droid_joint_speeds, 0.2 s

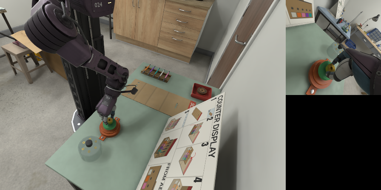R joints 79 36 -134 104 50 -81 166, 404 -250 66, 0 0 -100, 21 -98 0, 12, tips 15 21 105, 13 55 105, 5 38 53, -9 36 47, -18 35 43. Torso joints 757. Base. Camera 709 -490 598, -39 60 -70, 78 62 10

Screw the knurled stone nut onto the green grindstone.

[0.04, -0.08, -0.05, -0.10, 0.23, 0.03, 0.21, 1.00, 0.000, 0.000, 0.000, 0.000, 0.000, 0.000, 0.000, 0.000, 0.000, 0.000, 0.000, 0.000, 0.000, 0.000, 0.000, 0.003, 0.000, 0.000, 0.00]
